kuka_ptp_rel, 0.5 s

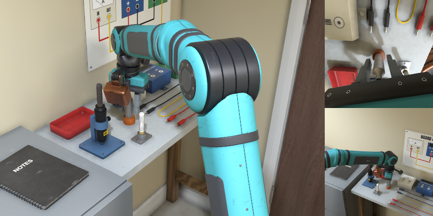R joints 46 23 85 0 71 -140, 628 -584 49, 0 0 -100, -100 -8 0, 40. Camera 83 458 723, 33 -80 -50, -92 -40 3

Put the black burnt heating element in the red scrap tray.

PTP_REL {A1 -0.43, A2 -2.64, A3 -4.97, A4 -0.12, A5 5.40, A6 -1.61}
